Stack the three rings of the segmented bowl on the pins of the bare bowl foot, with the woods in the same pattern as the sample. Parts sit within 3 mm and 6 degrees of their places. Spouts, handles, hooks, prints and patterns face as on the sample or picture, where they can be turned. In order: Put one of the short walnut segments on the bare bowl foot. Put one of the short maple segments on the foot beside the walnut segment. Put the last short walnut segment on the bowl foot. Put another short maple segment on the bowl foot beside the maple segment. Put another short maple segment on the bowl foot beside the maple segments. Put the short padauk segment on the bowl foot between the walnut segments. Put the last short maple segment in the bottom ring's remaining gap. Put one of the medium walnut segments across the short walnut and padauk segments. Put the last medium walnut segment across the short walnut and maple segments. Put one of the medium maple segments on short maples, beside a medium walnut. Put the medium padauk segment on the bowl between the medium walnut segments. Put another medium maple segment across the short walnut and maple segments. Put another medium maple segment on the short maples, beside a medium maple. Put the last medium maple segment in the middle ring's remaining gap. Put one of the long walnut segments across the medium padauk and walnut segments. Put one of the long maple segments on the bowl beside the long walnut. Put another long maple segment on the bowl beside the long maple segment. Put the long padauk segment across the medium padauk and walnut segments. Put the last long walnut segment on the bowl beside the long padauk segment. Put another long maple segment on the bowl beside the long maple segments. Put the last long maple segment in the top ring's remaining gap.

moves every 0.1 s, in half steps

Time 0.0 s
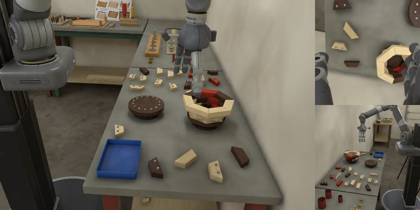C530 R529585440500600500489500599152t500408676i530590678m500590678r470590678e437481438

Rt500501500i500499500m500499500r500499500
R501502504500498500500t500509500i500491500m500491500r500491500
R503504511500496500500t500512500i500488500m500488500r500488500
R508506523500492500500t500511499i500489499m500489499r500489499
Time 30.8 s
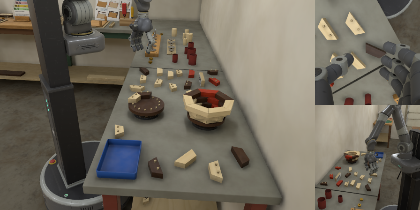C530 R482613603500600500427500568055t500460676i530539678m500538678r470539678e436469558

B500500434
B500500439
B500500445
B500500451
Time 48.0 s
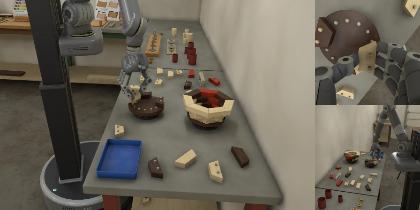C530 R478628495500600500408500462028t500473675i530523678m500524678r470524678e447476540

R482504473
R492502489500498500500
hold
hold
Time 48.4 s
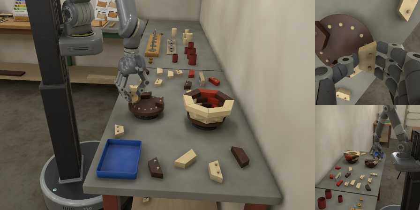C530 R476628492500600501408500461028t500473675i530523678m500524678r470524678e446476538

R501500501
hold
hold
R500508500497502503500
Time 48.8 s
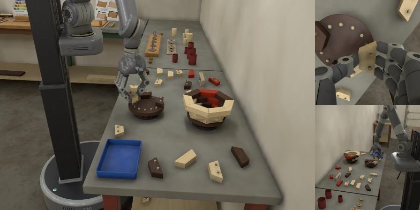C530 R476628492500600500408500461028t500473675i530523678m500524678r470524678e446476538

R501518501496504504500e517510495
R504524502
R503522500500502500500
R501520501
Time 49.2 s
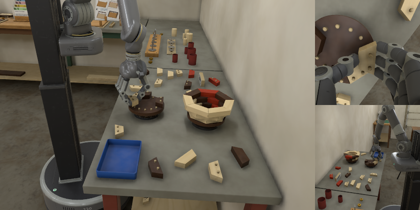C530 R476633493498600499407498463028t500473675i530523678m500524678r470524678e450479536

R504516502500500500500
R503514500
R500512500
R499512501
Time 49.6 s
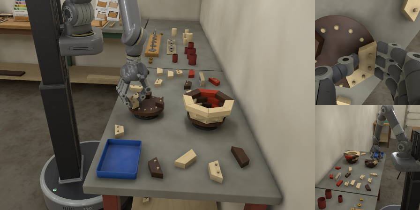C530 R477636493498600499407498463028t500473675i530523678m500524678r470524677e452481534

R499514501
R500516500
R500516500
R500514500
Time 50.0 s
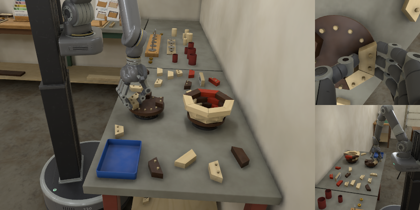C530 R477637493498600499407498463027t500473675i530523678m500524678r470524677e453482534

hold
R500508500
R499504501
R499504501
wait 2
R500502500t500513496i500492498m500492498r500493498
Rt500499500i500499500m500499500r500499500
R500500500t500499500i500501500m500501500r500501500
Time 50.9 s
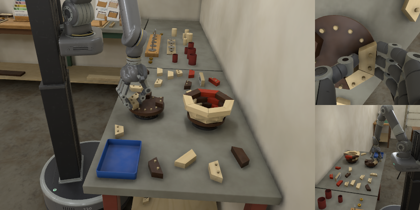C530 R477637493498600499407498463030t500471675i530524678m500525678r470525677e453482534

R500498500t500498500i500503500m500503500r500503500
R499490499t500497500i500504500m500504500r500504500
R497482494t500492500i500511500m500510500r500508500
R491474476500504500500t500487500i500512500m500512500r500510500
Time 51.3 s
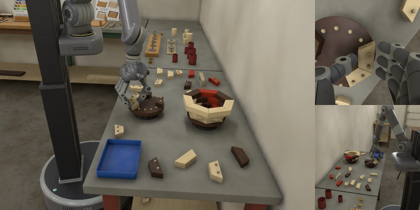C530 R477634492498600499407498463042t500466675i530531679m500531678r470531678e452480535

R485470456501508499500t500490501m500509500
R476482434501512499500t500495501
R471500417501514499500r500503501
R471516412501516499500
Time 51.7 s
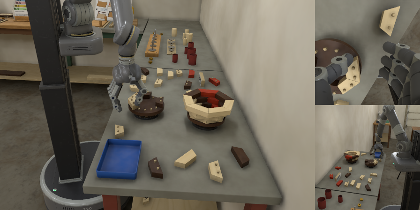C530 R471632476499600500404499473056t500459676i530538678m500538678r470538678e448481529

R471526412499516499500
R472528422499514499500
R475526433499512499500e494532448
R483520453499508499500
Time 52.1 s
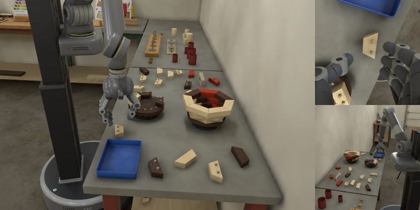C530 R465638459500600500401500483056t500459676i530538678m500538678r470539679e448489517

R491512473499504499500
hold
R500500497
hold
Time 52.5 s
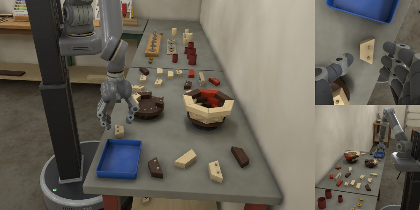C530 R465639457500600500401500484056t500459676i530538678m500538678r470539679e448491514

R500500500
R501502501t500505500i500495500m500496500r500495500
R500514500t500506500i500494500m500495500r500494500
R500528500m500495500r500494500
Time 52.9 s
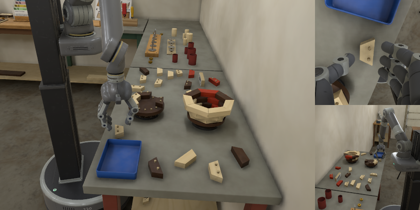C530 R465641457500600500401500484048t500463676i530534678m500535678r470535679e448491513

R500538500t500506500i500494500m500495500r500494500
R500540500t500506500i500494500m500495500r500494500
R501532501t500506500i500494500m500495500r500494500
R501522501t500506500i500494500m500495500r500494500
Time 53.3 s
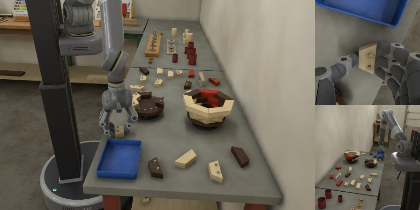C530 R465649457500600500401500484037t500469676i530527678m500529678r470528678e450496509

R499512501t500506500i500494500m500495500r500494500
R500502500500502500500t500506500i500494500m500495500r500494500
Rt500501499i500499499m500495500r500499499
R500500500t500503499i500498499m500499500r500498499
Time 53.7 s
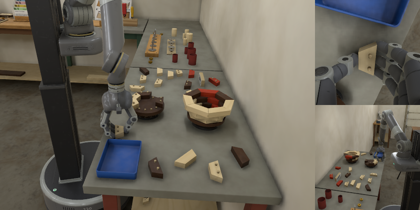C530 R465650457500600500401500485031t500470677i530525679m500525679r470525679e451497508

Rt500513496i500493498m500495499r500493498
R500496500t500524491i500488496m500491496r500488496
R500490500500498500500t500531487i500484495m500486495r500483495
R501482504500496500500i500483495m500486495
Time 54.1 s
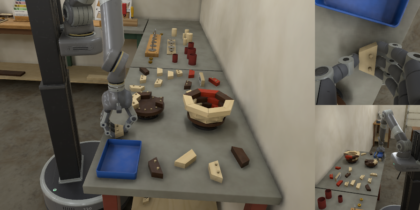C530 R465648457500600500401500484028t500473676i530524678m500525678r470525678e451497509

R507464510500488500500t500528488
R517450520500476500500
R529446533500460500500i500483494
R536450546500444500500
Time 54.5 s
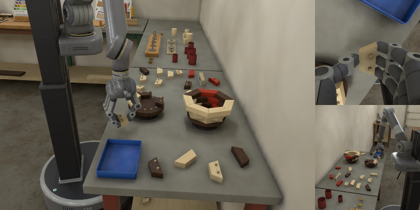C530 R470638463500600500408500460028t500473676i530524678m500525678r470524678e448490516

R541454552500436500500e482464536
R546460553501434501500e482470534
R546468553501432501500e488478528
R544478555501434501500
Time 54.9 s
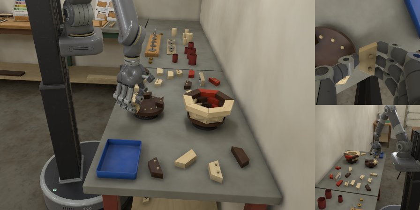C530 R479630475500600500440500420028t500473676i530524678m500524678r470524678e445483524

R541488549500440500500
R536494543501448499500
R523498530501464499500
R511500514500480500500
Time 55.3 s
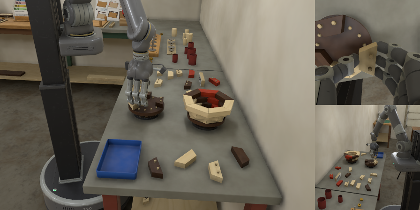C530 R486628483500600500471500404028t500473676i530524678m500524678r470524678e445481527

R506500506
hold
R500500500501500499500
hold
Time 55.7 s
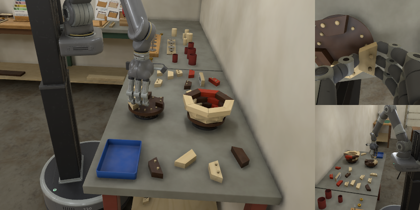C530 R486629483500600500473500404028t500473676i530524678m500525678r470524678e445481527

hold
R501508501497500503500
R503518503493500504500
R503522503
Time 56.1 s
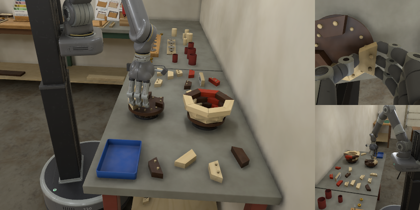C530 R487631484499600497473497404028t500473676i530524678m500524678r470524678e447482527

R500522503
R500520503
R500516503
R500514503
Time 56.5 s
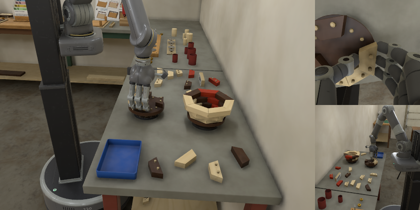C530 R487635484499600497473497404028t500473676i530524678m500525678r470524678e450484526

R500512500
R500512500
R500514500
R500516500499500501500
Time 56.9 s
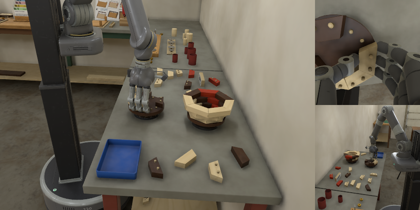C530 R487638484499600497473497404028t500473676i530524678m500524678r470524678e451485525

R500516500
hold
hold
R500508500
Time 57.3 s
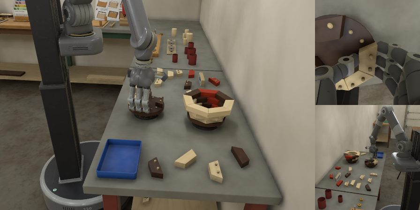C530 R487638484498600496473496404028t500474675i530524678m500524678r470525678e452485525

R500504500
R500502500
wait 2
Rt500515495i500492498m500493498r500492498
R500500500t500499500i500499500m500499500r500499500
Rt500499500i500501500m500501500r500501500
R500496500t500498500i500503500m500503500r500503500
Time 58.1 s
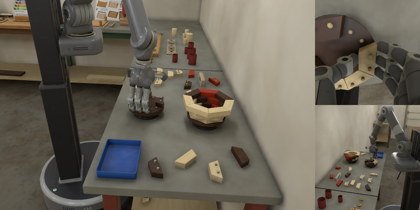C530 R487637484498600496473496404031t500471676i530525679m500526678r470526679e452485526

R501490501t500497500i500504500m500504500r500504500
R507482504t500493500i500509500m500508500r500509500
R522468512500500497500t500488500i500512500m500511500r500512500
R541458522t500491500e490482524
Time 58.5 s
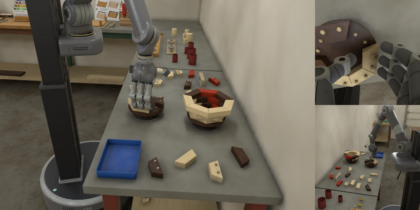C530 R490632486499600496473496404048t500463676i530535679m500535678r470536679e450483528

R560460534500500497500r500505499e501486527
R577464540500498497500
R585470546500498497500
R585474546500498497500
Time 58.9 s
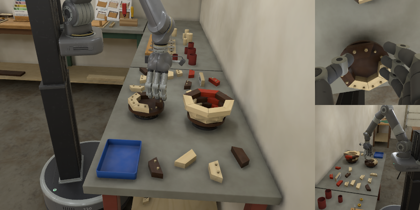C530 R508624495502600496474497404055t500460676i530539679m500538678r470539678e453481535

R584474547500498494500
R585476546500498494500
R585482546502498496500
R587488547502498496500
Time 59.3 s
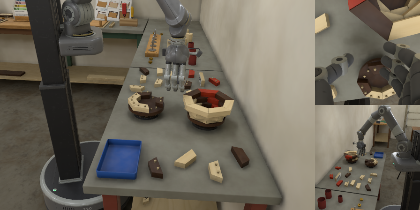C530 R527620506505600497475498403055t500460676i530539679m500538678r470539678e458483541

R587492547500498494500e532520513
R587496547e535524513
R588500546500498494500e539526515
R588504549500498494500e541530516
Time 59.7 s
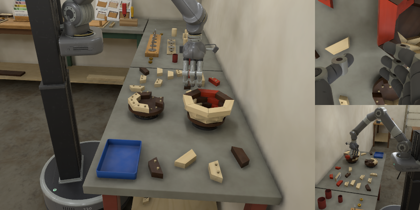C530 R547619516508600497477499403055t500460676i530539679m500538678r470539678e467488544

R585514546500498494500
R582524546500498494500
R580534543500498494500
R578542541500498494500
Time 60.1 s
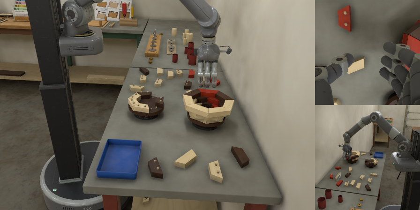C530 R565625527511599497478499402055t500460676i530539679m500538678r470539678e478498548

R578546541499500493500
R577548540
R571544537500498494500
R562538532
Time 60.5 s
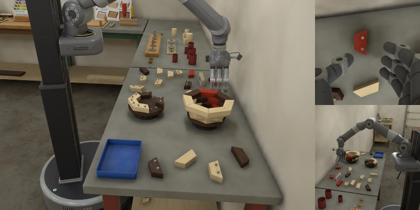C530 R582635536514599497479500402055t500460676i530539679m500538678r470539678e489512552

R542526521
R524514510499500496500
R510504504
hold
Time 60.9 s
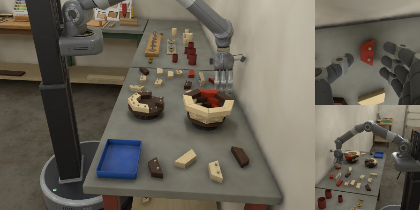C530 R587638538515599496479500402055t500460676i530539679m500538678r470539678e492519555

R499500499
hold
R500502500t500504500i500495500m500495500r500496500
R500514500t500505500i500494500r500495500
R499528499t500505500m500495500r500495500
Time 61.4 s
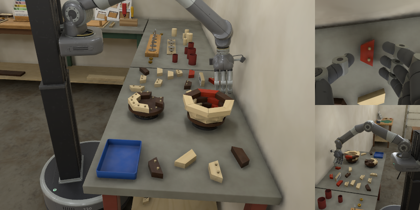C530 R586639538516599497479500402050t500462676i530536679m500535678r470536678e493519554

R497540500t500505500i500494500m500495500r500495500
R497542500t500505500i500494500m500495500r500495500e510524490
R500534500t500505500i500494500m500495500r500495500
R500522500t500505500i500494500m500495500r500495500
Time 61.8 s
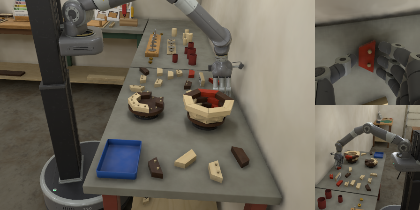C530 R586648538515599496479500402039t500467676i530529679m500530678r470530678e495524553

R500510503t500505500i500494500m500495500r500495500
Rt500505500i500494500m500495500r500495500
Rt500505500i500494500m500495500r500495500
Rt500501500i500498499m500499500r500499500
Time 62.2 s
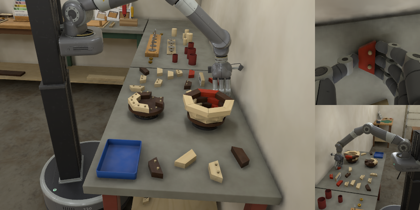C530 R586649538516599496479500402031t500470677i530523679m500525679r470526678e495525553

Rt500511496i500494497m500495498r500496498
R500498500t500522492i500489496m500490497r500491497
R499490499t500529488i500485495m500486495r500486495
R496478498500496500500
R483462494500484500500i500484495m500485495r500485496
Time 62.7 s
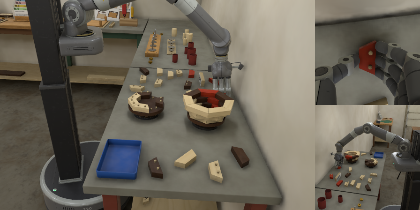C530 R586647538516599497480500402028t500473675i530523678m500524678r470525678e494523553

R469450488500472500500
R448450480500456500500
R431454477501440501500
R423458471501432501500
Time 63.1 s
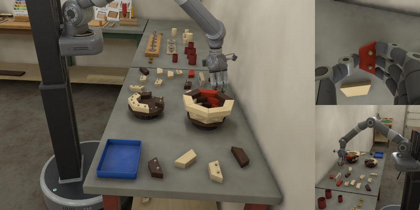C530 R575636534516599502513500401028t500473675i530523678m500524678r470525678e485509545

R420460471501428501500
R419460473500428503500
R420460474500428503500e436462439
R421462473501428501500
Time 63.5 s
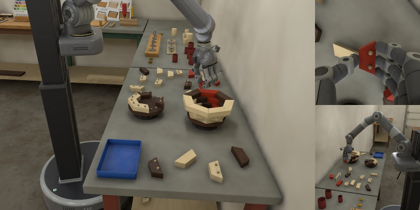C530 R557627529513599509564499423028t500473675i530523678m500524678r470525678e471498531

R421466470501428501500
R420476471501428501500
R420488474501428504500
R420500471500428503500
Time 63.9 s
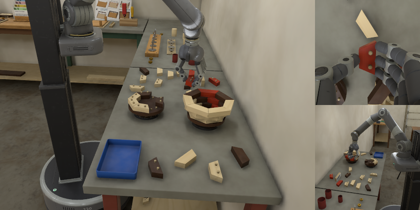C530 R539622522506599514595499468028t500473675i530523678m500524678r470525678e458492522

R423508471501428501500
R421512473500428503500
R420514474500430503500
R421514476501430501500e462498469
